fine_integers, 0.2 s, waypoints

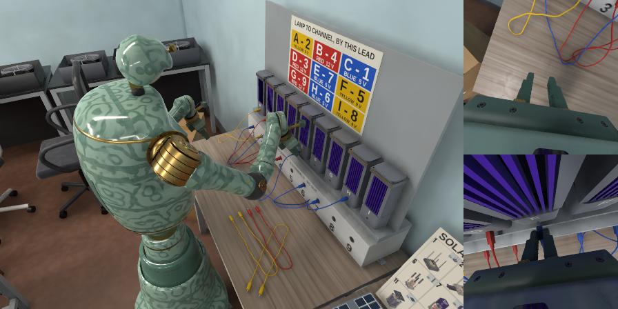R 609 -100 178, 48 -8 -87, -17 -99 0, 11. L 365 276 156, 38 0 -93, 0 -100 0, 28. Base. Camera -108 -829 981, 38 68 -63, 85 -53 -6
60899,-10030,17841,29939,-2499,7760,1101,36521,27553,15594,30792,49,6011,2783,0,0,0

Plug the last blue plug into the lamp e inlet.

61503,-10164,17899,29932,-2502,7788,538,36492,27550,15602,30792,49,6009,2783,-8,1,-1
